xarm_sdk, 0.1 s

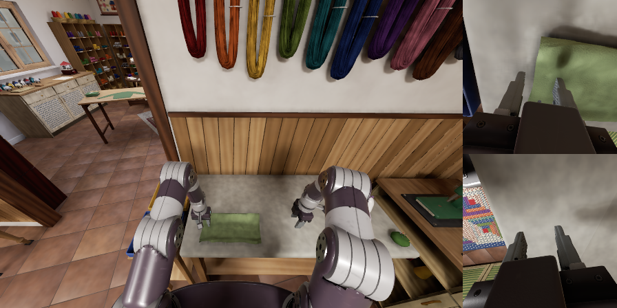R 434 -319 969, -1 6 -100, 100 0 -1, 46. L 463 158 883, -3 -4 -100, -3 -100 4, 46. Base. Camera 41 11 1717, 78 0 -63, 0 -100 1
right.set_servo_cartesian([434.0, -318.8, 969.3, -179.5, -3.2, 90.3])
right.set_gripper_position(415)
left.set_servo_cartesian([463.1, 158.2, 882.8, 177.7, 1.9, -1.6])
left.set_gripper_position(416)
base.move(0.0, 0.0, 0.0)

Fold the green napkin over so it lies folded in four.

right.set_servo_cartesian([433.9, -318.9, 969.3, -179.5, -3.2, 90.3])
left.set_servo_cartesian([461.0, 158.1, 877.6, 178.1, 1.9, -2.1])
base.move(-0.2, -0.1, 0.0)
